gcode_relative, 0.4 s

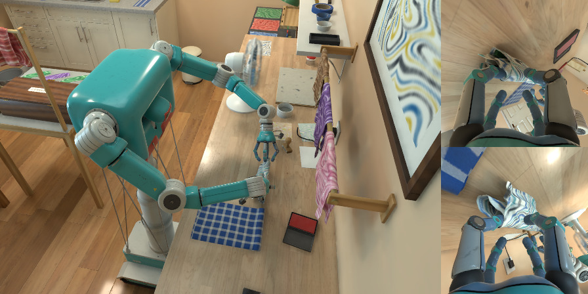R 560 -52 989, 10 66 -74, -10 75 65, 44, tips 0 -29 123, 29 0 123, 0 29 123, -29 0 123. L 557 111 990, 13 -65 -75, 99 2 15, 44, tips 0 28 123, 28 0 123, 0 -29 123, -28 0 123. Base. Camera 582 -909 2011, -16 71 -69, 98 22 -1

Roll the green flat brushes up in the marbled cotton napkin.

T1 G91 G1 X9.6 Y0.5 Z-6.3 A0.0 B-0.9 C-0.2 S28.5
T2 G91 G1 X9.6 Y0.3 Z-6.1 A0.2 B-1.3 C0.1 S43.6
T2 M100 (index) 0.9 0.0 1.1
